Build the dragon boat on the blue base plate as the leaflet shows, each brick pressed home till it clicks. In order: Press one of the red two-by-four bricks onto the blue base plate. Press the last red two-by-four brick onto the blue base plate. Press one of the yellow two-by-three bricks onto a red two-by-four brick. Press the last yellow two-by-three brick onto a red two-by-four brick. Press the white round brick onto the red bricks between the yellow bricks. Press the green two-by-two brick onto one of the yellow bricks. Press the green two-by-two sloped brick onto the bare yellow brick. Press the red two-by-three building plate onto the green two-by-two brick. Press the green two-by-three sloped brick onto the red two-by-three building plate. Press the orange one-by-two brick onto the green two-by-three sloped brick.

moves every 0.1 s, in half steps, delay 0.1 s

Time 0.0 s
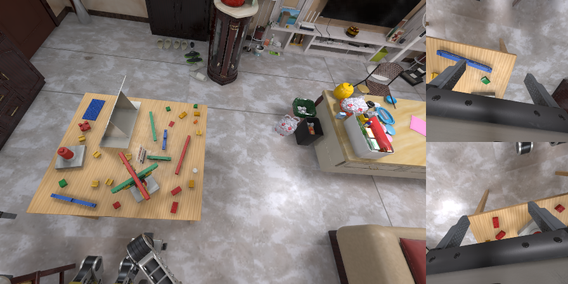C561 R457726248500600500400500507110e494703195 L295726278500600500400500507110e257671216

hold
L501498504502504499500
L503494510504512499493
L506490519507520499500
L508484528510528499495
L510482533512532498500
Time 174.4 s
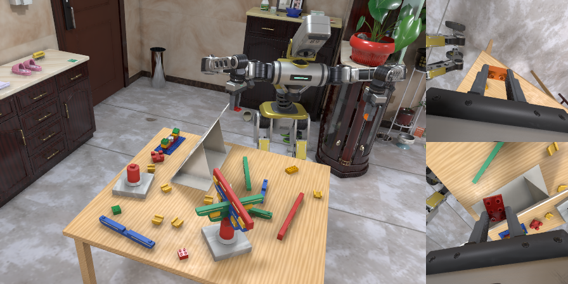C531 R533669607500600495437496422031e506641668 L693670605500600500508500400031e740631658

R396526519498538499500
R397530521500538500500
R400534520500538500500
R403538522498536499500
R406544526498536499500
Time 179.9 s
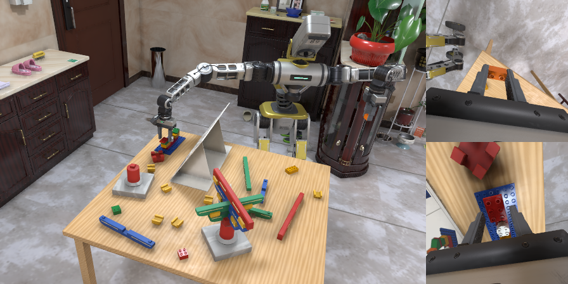C531 R453735636500600500408500538048e500657686 L693670605500600500508500400031e740631658

R500496500
R500478500
R502456497
R525436481498502499500
R550426464498504499500
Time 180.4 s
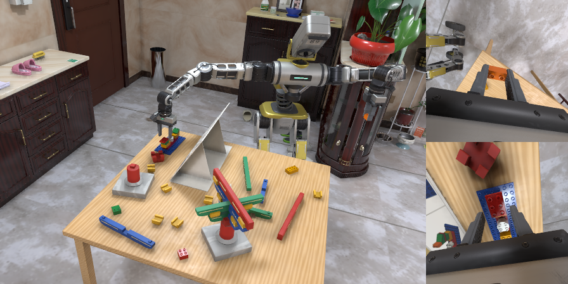C531 R454729635500600500408500539048e499656688 L693670605500600500508500400031e740631658

R562422454500504500500
R564422454500506500500
R567424453501506498500
R569424454501506498500
R570424456500506500500
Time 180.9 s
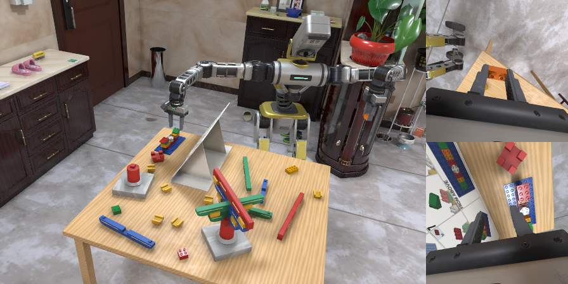C531 R470708623500600499410501543048e499655691 L693670605500600500508500400031e739631658

R570424456498506499500
R574426458498506499500
R575428459500506500500
R578432458500506500500
R581436458501508498500e514476454
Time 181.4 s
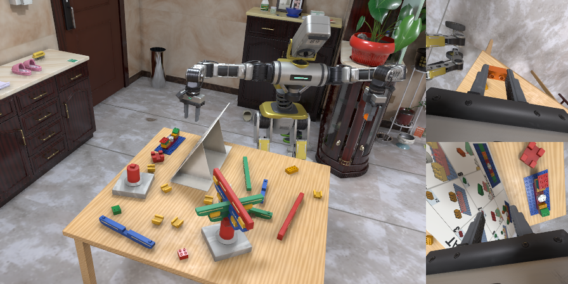C531 R490688612499600498412501548048e500652683 L693670605500600500508500400031e740631658

R587442459501508498500e515472452
R592450460500508500500
R596464461503510499500
R595476462503510499500
R578488470501508498500
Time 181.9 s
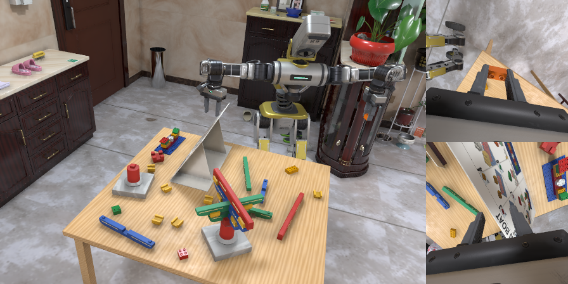C531 R514675601500600499417500555048e504646670 L693670605500600500508500400031e740631658

R555496479501504498500
R527500489501502498500
R508500496
hold
R500500500
hold
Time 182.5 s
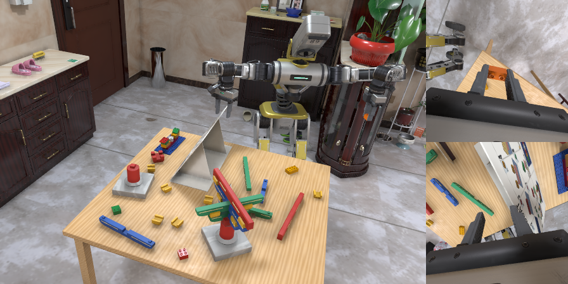C531 R523673597500600500418500558048e508644663 L693670605500600500508500400031e740631658

B500500497
B499500491
B499500484
B498500477
B498500471
R499500502 L498500499 B497500465
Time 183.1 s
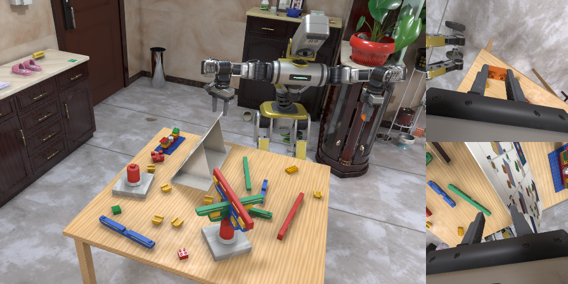C531 R519674602500600500421500561048e506644669 L689670603500600500504500400031e737631654

B497500459
B497500453
R497500501 L500500500500502500500 B497500447
B496500442
B495501437
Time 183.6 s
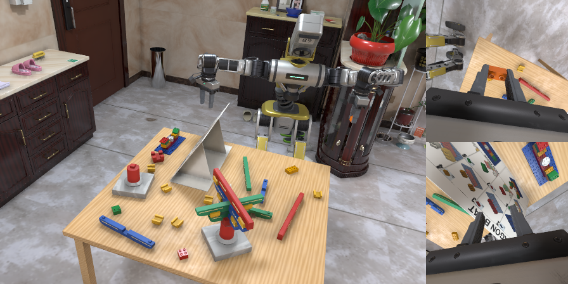C531 R502674623500600500432500573048e500644691 L670670596500600500488500401031e726631639

L499498502 B495501433
R502500501 B495500429
L497500501 B495500425
B494500422
B494501419
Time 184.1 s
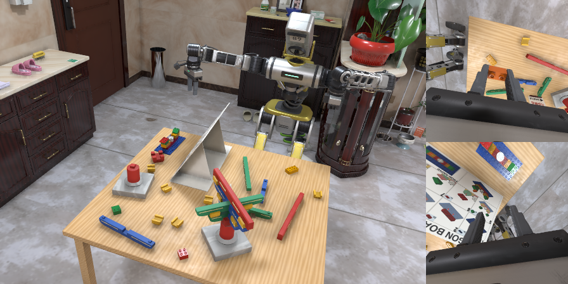C531 R484674660500600500452500588048e499644726 L640670592500600500463500407031e705631619

B494501417
R499500502 B494500415
B494500414
B494500414
B494501413
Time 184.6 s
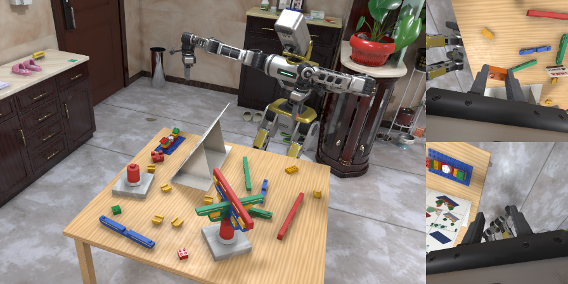C531 R476674710500600499481501598048e510644769 L603670597500600500436500423031e673631603

B494501414
B494501414
B494500416
B494500418
B494500420
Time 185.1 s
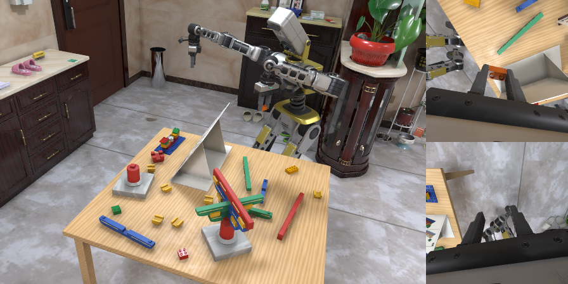C531 R483674762500600499513501599048e535644806 L568670614500600500415500447031e637631598

B494500423
B495500426
B495501430
R499500497 B495501434
L501500498 B495500439
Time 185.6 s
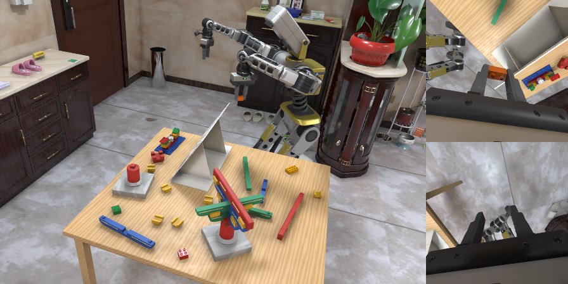C531 R503674803500600500540501591048e565644831 L544670638500600500404500473031e605631603

B496500444
B497500450
B497500455
B497500461
R500500500 L501500498 B497500467
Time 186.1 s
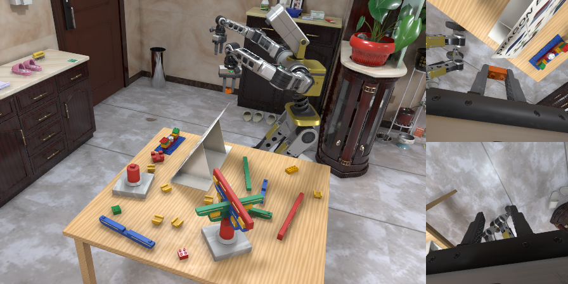C531 R524674828500600500558501581048e590644844 L531670658500600500400500493031e584631612

R498500499 B498500473
B499500479
R498500499 B499500486
R498500499 B499500493
L501500498
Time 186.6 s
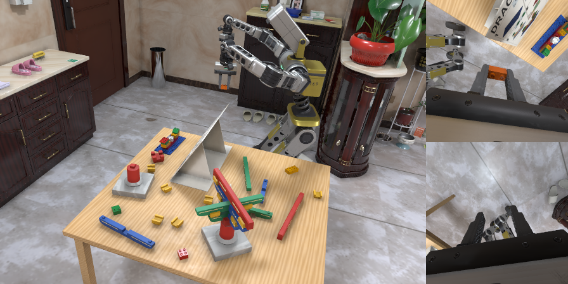C531 R535674838500600500565501576048e602644848 L526670669500600500400500502031e575631617

hold
hold
hold
hold
B502500499
B507500497
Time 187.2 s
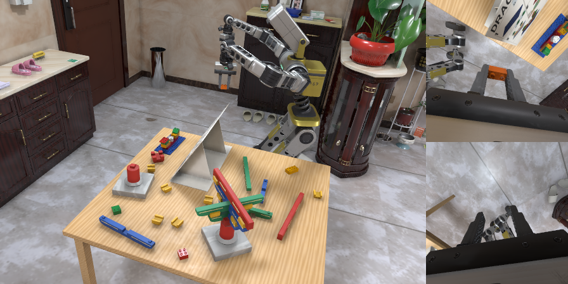C531 R535674838500600500566500576048e603644848 L526670669500600500400500502031e575631617

B515500493
B523500489
B531500486
B538499483
B545499480
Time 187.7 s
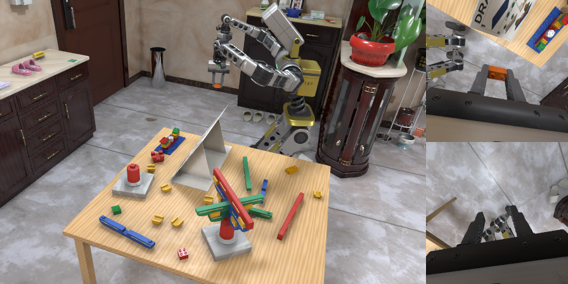C531 R530673842499600500568500574048e597644849 L516670673499600500400499505031e562631620

R499502502 B550499477
B555499475
L499500502 B560498473
B565498471
B568498469
